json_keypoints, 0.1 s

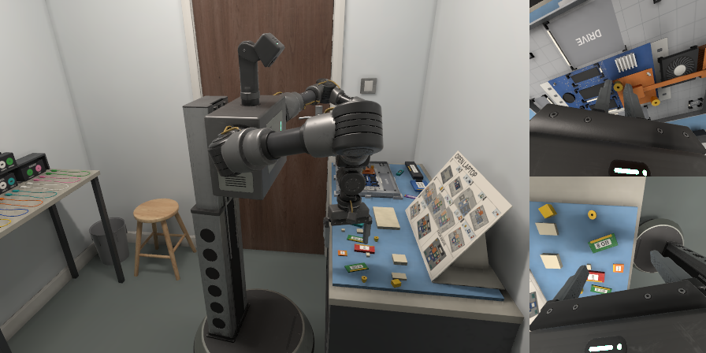R 397 -187 904, 0 0 -100, -93 -36 0, 110. L 435 512 864, 0 0 -100, 45 89 0, 22. Base. Camera 414 -1078 1509, -26 88 -40, 96 27 -4
{"right": {"points": [396.7, -187.3, 1024.1, 457.2, -163.6, 904.1, 336.0, -210.6, 904.2]}, "left": {"points": [434.7, 512.0, 984.4, 444.7, 530.2, 864.3, 425.6, 492.8, 864.4]}, "base": [0.0, 0.0, 0.000]}

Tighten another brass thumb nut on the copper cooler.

{"right": {"points": [396.7, -187.4, 1024.0, 457.2, -163.7, 904.0, 336.0, -210.8, 904.1]}, "left": {"points": [434.7, 512.0, 984.4, 434.1, 532.7, 864.3, 436.3, 490.7, 864.4]}}
